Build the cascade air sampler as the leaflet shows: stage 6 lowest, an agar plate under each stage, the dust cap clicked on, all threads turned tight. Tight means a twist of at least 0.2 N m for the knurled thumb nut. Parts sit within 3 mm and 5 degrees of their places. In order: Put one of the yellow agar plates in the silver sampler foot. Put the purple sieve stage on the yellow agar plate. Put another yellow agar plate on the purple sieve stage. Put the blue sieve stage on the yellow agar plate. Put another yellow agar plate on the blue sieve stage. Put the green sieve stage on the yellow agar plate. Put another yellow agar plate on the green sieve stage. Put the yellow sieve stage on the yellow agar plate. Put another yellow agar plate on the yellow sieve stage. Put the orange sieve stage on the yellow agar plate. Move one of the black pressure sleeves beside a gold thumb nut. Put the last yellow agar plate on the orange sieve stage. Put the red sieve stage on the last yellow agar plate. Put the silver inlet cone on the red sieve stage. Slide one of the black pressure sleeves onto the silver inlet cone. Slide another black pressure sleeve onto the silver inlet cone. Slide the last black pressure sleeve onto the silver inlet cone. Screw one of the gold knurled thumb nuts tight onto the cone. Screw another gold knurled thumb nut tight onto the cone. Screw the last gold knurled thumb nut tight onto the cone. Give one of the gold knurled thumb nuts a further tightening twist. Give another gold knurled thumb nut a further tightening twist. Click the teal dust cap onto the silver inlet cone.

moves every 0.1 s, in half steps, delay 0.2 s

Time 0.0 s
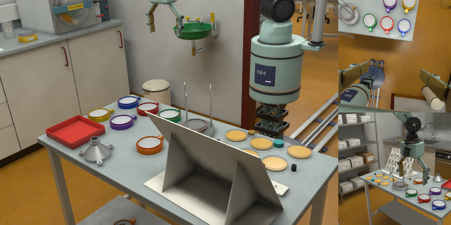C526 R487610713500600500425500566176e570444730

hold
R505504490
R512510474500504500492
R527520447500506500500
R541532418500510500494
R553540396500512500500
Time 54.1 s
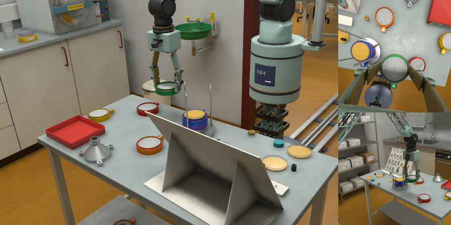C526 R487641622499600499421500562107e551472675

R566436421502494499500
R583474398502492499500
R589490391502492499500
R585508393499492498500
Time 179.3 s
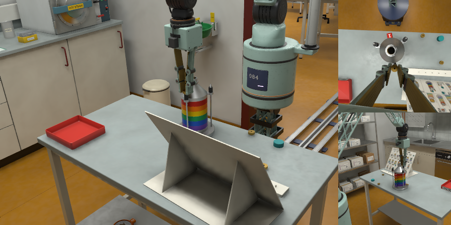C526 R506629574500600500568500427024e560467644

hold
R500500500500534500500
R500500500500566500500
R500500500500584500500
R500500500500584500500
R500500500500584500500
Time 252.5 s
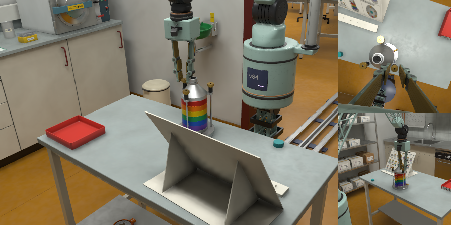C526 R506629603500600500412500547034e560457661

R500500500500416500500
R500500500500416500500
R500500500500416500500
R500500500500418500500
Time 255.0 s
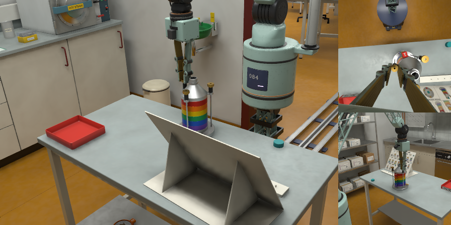C526 R506629603500600500554500416024e560457661

R500500500500584500500
R500500500500584500500
R500500500500584500500
R499500498500584500500
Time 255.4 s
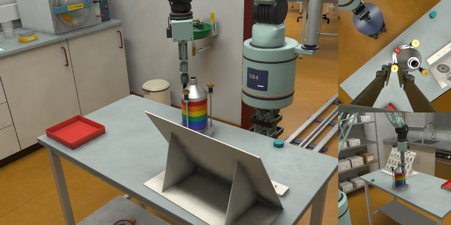C526 R506629603500600500496500400024e560457661

R499500498500584500500
R499500498500584500500
R499500498500584500500
R499500498500584500500
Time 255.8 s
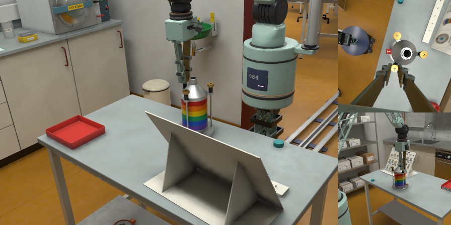C526 R506629603500600500440500420024e560457661

R499500498500584500500
R499500498500584500500
R499500498500584500500
R499500498500584500500
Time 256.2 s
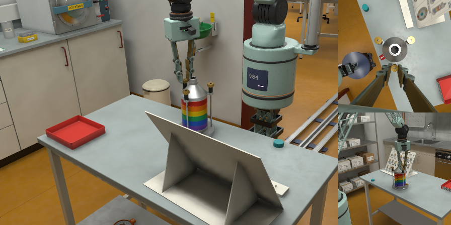C526 R506629603500600500405500469024e560457661

R499500498500584500500
R499500498500584500500
R499500498500584500500
R499500498500584500500
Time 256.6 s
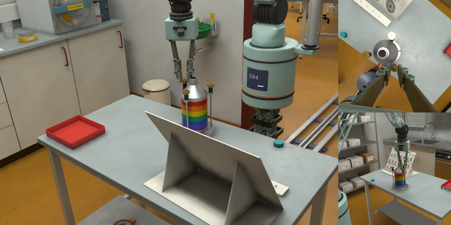C526 R506629603500600500404500529024e560457661

R499500498500584500500
R497500499500584500500
R497500499500582500500
R497500499500582500500
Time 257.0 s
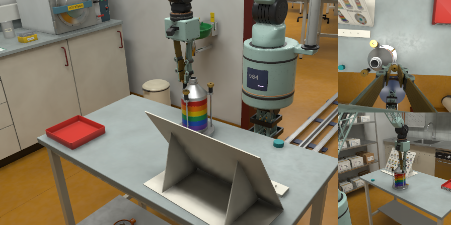C526 R506629603500600500438500578024e560457661

R497500499500584500500
R497500499500584500500
R497500499500584500500
R497500499500584500500
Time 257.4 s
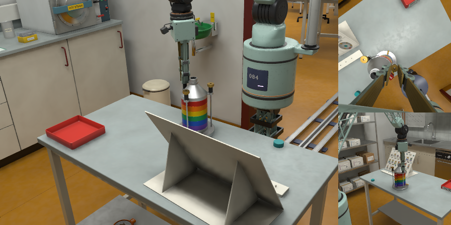C526 R506629603500600500493500600024e560457661

R497500499500584500500
R497500499500584500500
R497500499500584500500
R497500499500584500500
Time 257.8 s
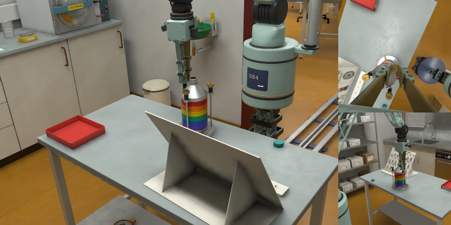C526 R506629603500600500544500590024e560457661

R497500499500584500500
R498500501500584500500
R498500501500584500500
R498500501500584500500
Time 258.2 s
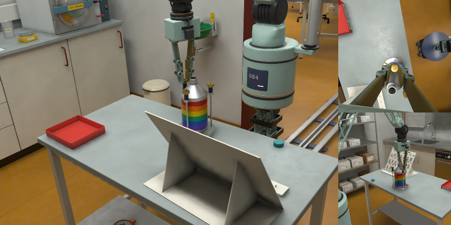C526 R506629603500600500591500542024e560457661

R498500501500584500500
R498500501500584500500
R498500501500582500500
R500500500500556500500
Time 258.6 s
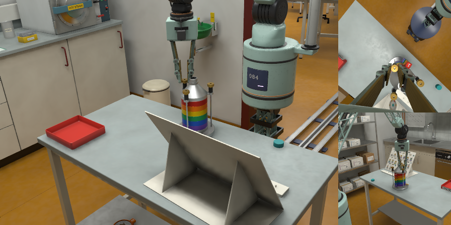C526 R506629603500600500598500483024e560457661

R500500500500524500500
hold
hold
R500500500500500500510
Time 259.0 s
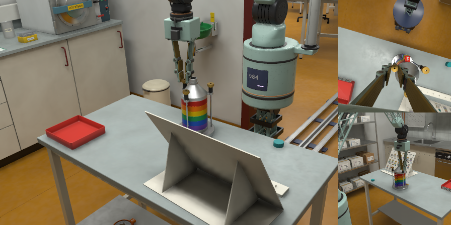C526 R506629603500600500584500445024e560457661

hold
hold
hold
R500500500500498500500
R500500500500472500500
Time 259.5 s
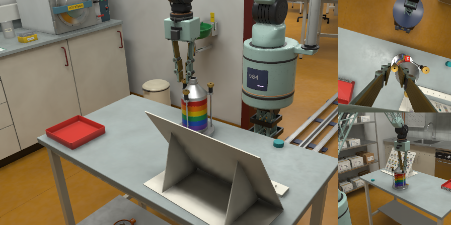C526 R506629603500600500583500445034e560457661

R500500500500440500500
R500498500500420500500
R500498500500416500500
R500500500500416500500
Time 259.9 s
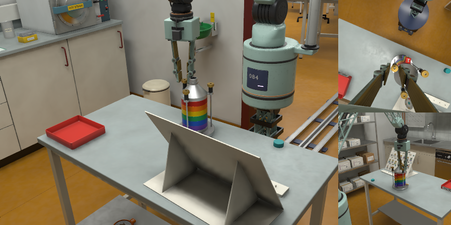C526 R506629603500600500593500463034e560457661

R500500500500416500500
R500500500500416500500
R500500500500416500500
R498500501500416500500
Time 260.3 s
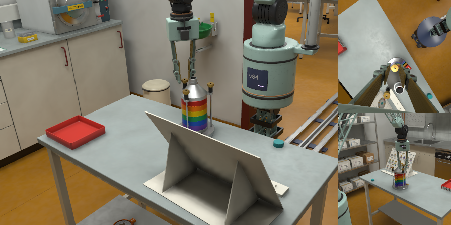C526 R506629603500600500597500522034e560457661

R498500501500416500500
R500500500500416500500
R502500499500416500500
R500500500500416500500
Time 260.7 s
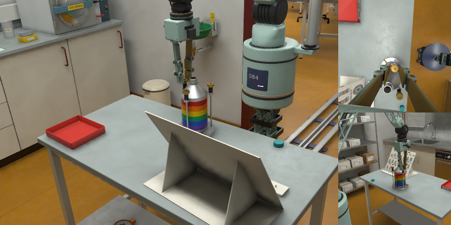C526 R506629603500600500567500574034e560457661

R500500500500418500500
R500500500502418499500
R500500500502416499500
R500500500500416500500
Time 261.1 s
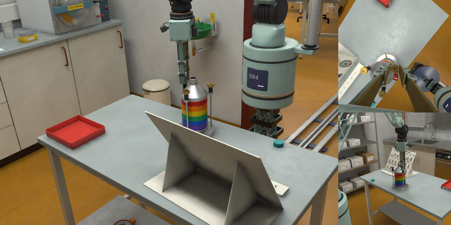C526 R506629603500600499514501599034e560457661

R500500500500416500500
R500500500500416500500
R499500498500416500500
R500500500500416500500
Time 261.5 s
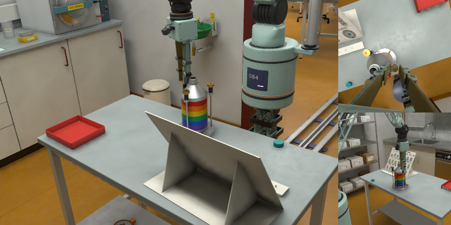C526 R506629603500600500455500589034e560457661

R500500500500416500500
R500500500500416500500
R500500500500418500500
R500500500500416500500
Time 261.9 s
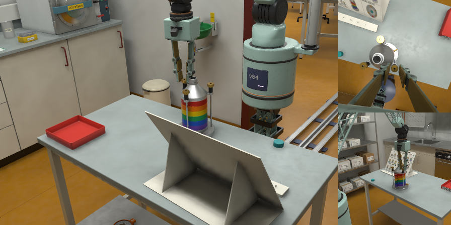C526 R506629603500600500412500547034e560457661

R500500500500416500500
R500500500500416500500
R500500500500416500500
R500500500500416500500
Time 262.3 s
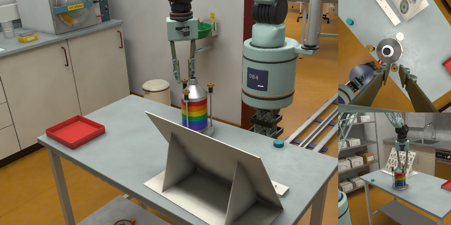C526 R506629603500600500401500489034e560457661

R500500500500416500500
R500500500500418500500
R500500500500418500500
R500500500500416500500
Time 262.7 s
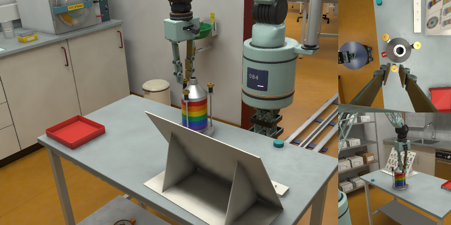C526 R506629603500600500425500434034e560457661

R500500500500416500500
R500500500500416500500
R500500500500416500500
R500500500500416500500
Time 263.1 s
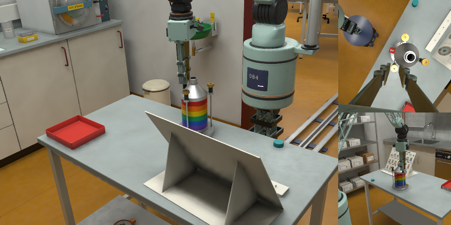C526 R506629603500600500475500403034e560457661

R500500500500416500500
R500500500500418500482
R500500500500438500500
R500500500500470500500
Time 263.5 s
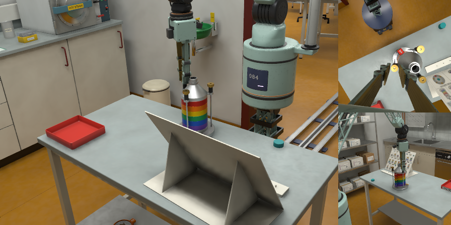C526 R506629603500600500535500406034e560457661

hold
hold
hold
R500500500500534500500
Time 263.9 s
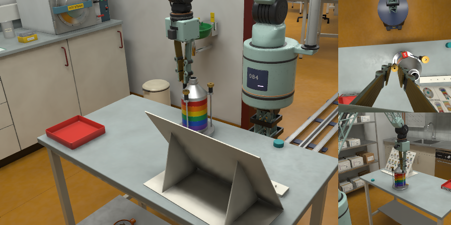C526 R506629603500600500560500420026e560457661

R500500500500566500500
R500500500500584500500
R500500500500584500500
R500500500500584500500
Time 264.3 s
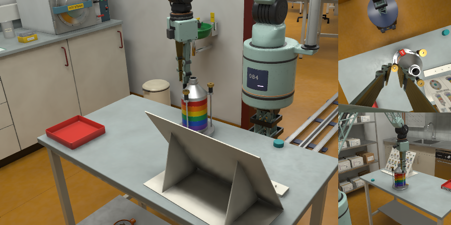C526 R506629603500600500533500406025e560457661

R500500500500584500500
R499500498500584500500
R499500498500584500500
R499500498500584500500
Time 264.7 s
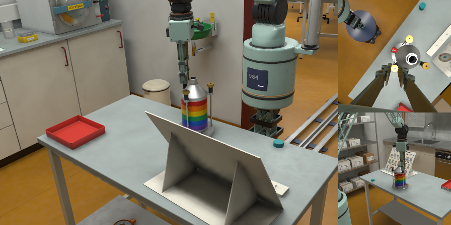C526 R506629603500600500473500404025e560457661

R499500498500584500500
R499500498500584500500
R499500498500584500500
R499500498500584500500
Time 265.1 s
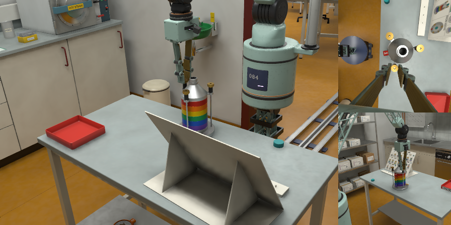C526 R506629603500600500423500436025e560457661

R499500498500584500500
R499500498500584500500
R499500498500584500500
R499500498498584501500
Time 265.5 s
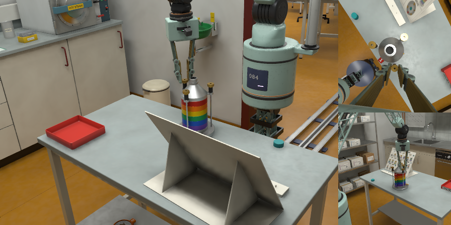C526 R506629603500600500400500491025e560457661

R499500498498584501500
R499500498500584500500
R499500496500584500500
R499500498500584500500
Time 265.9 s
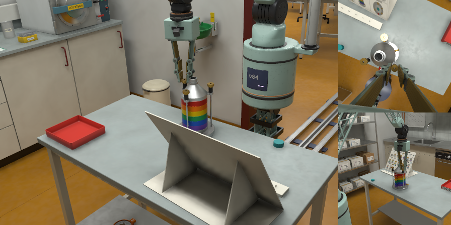C526 R506629603500600500413500550025e560457661

R497500499498584501500
R497500499500584500500
R497500499500584500500
R497500499500584500500
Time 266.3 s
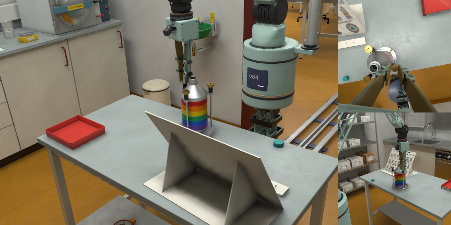C526 R506629603500600500457500590025e560457661

R497500499501584502500
R497500499501582502500
R497500499501582502500
R497500499500584500500
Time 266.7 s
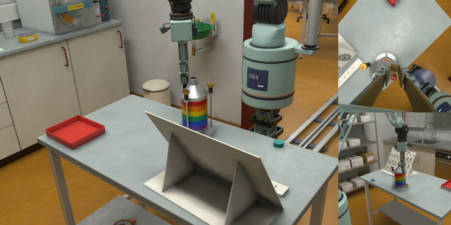C526 R506629603500600500516500599026e560457661

R497500499500584500500
R497500499500584500500
R497500499500584500500
R498500501500584500500
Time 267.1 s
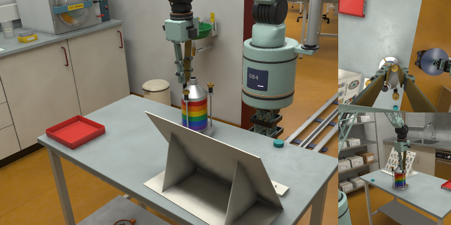C526 R506629603500600500569500572025e560457661

R498500501500584500500
R498500501500584500500
R498500501500584500500
R498500501500584500500
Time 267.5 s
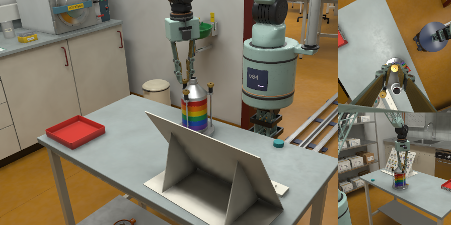C526 R506629603500600500598500520025e560457661

R498500501500584500500
R500500500500582500500
R500500500500558500500
hold
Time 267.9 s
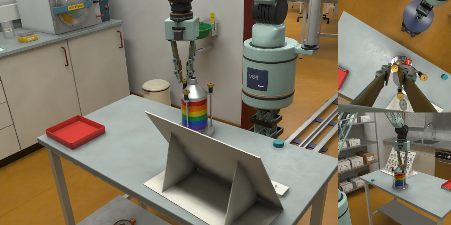C526 R506629603500600500592500461025e560457661

R500500500500504500500
hold
R500500500500500500510
R500500500500500500508
hold
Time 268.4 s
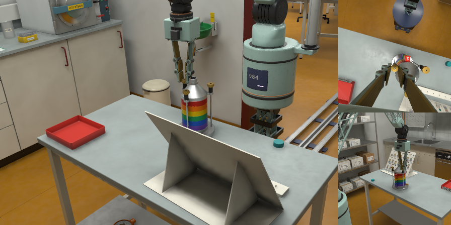C526 R506629603500600500583500445025e560457661

hold
R500500500500498500500
R500500500500472500500
R500500500500440500500
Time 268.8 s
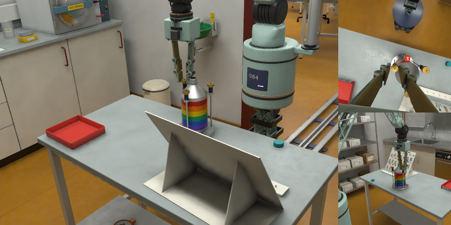C526 R506629603500600500583500445034e560457661

R500500500500420500500
R500500500500416500500
R500500500500416500500
R500500500500416500500
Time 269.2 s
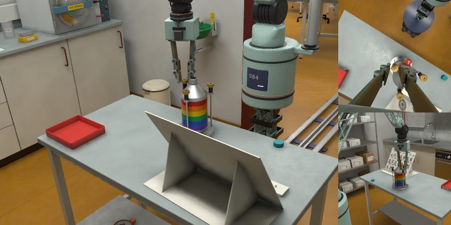C526 R506629603500600500597500477034e560457661

R500500500500416500500
R500500500500416500500
R500500500500416500500
R500500500500416500500
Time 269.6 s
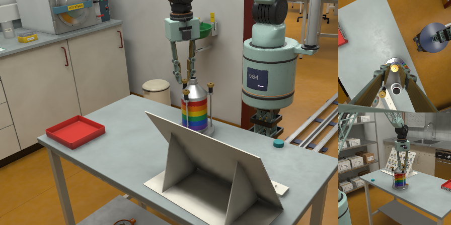C526 R506629603500600500593500536034e560457661

R500500500500416500500
R500500500500416500500
R500500500500416500500
R500500500500416500500
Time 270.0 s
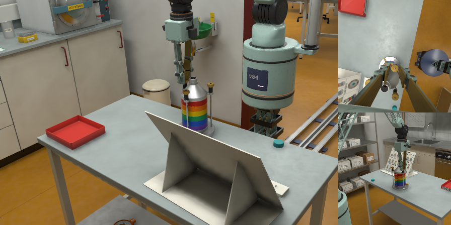C526 R506629603500600500556500583034e560457661

R500500500500418500500
R498500501500416500500
R498500501500416500500
R500500500500416500500
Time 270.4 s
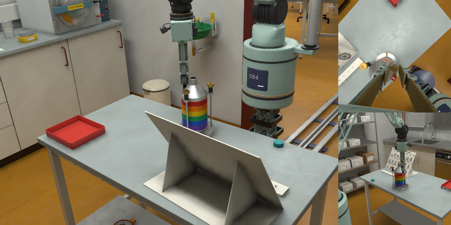C526 R506629603500600500499500600034e560457661

R502500499500416500500
R500498500500416500500
R500500500500416500500
R500500500500418500500
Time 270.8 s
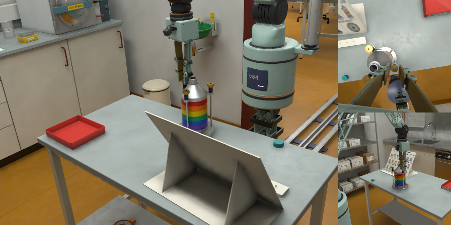C526 R506629603500600500442500581034e560457661

R500500500500416500500
R500500500500416500500
R500500500500416500500
R500500500500416500500
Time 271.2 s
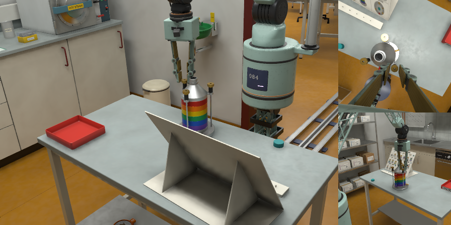C526 R506629603500600500406500534034e560457661

R500500500500416500500
R500500500500416500500
R500500500500416500500
R500500500500418500500
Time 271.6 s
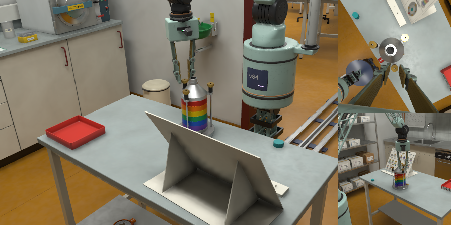C526 R506629603501600500403501474034e560457661

R500500500498416501500
R500500500498416501500
R500500500500416500500
R499500498500416500500
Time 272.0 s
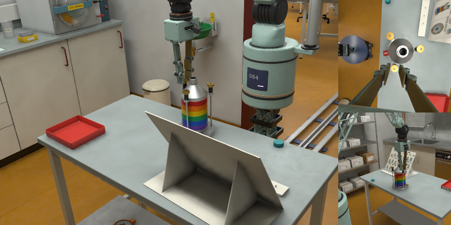C526 R506629603500600500435500424034e560457661

R499500498500416500500
R501498502500416500500
R500500500500418500500
R500500500500416500500
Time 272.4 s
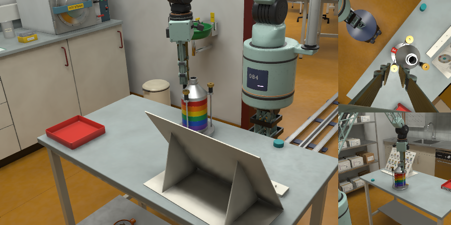C526 R506629603500600500490500400034e560457661

R500500500500416500482
R500500500500438500500
R500500500500470500500
hold
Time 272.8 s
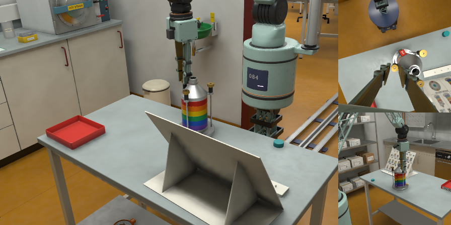C526 R506629603500600500549500413034e560457661

hold
hold
R500500500500534500500
R500500500500568500500
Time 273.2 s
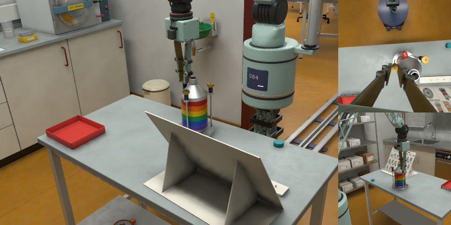C526 R506629603500600500560500420024e560457661

R500500500500584500500
R500500500500584500500
R500500500500584500500
R500500500500584500500
